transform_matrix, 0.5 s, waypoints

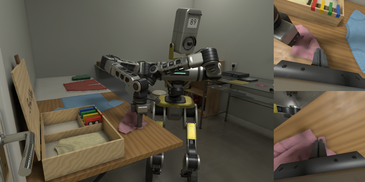R 435 -212 15, -6 -2 -100, 94 34 -6, 2. L 311 -255 94, 37 -53 -77, -81 -58 0, 2. Base. Camera 1257 -110 423, -95 -14 -27, -14 99 1
right matrix: -0.340 0.939 -0.056 0.435 0.940 0.340 -0.022 -0.212 -0.001 -0.060 -0.998 0.015; gripper: 0.002
left matrix: 0.446 -0.814 0.372 0.311 -0.621 -0.581 -0.526 -0.255 0.644 0.004 -0.765 0.094; gripper: 0.002
base: 0.000 0.000 0.000

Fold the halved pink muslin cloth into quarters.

right matrix: -0.307 0.951 -0.048 0.440 0.952 0.307 -0.015 -0.213 0.000 -0.050 -0.999 0.054; gripper: 0.004
left matrix: 0.451 -0.814 0.367 0.314 -0.631 -0.581 -0.514 -0.249 0.631 0.000 -0.775 0.114; gripper: 0.004
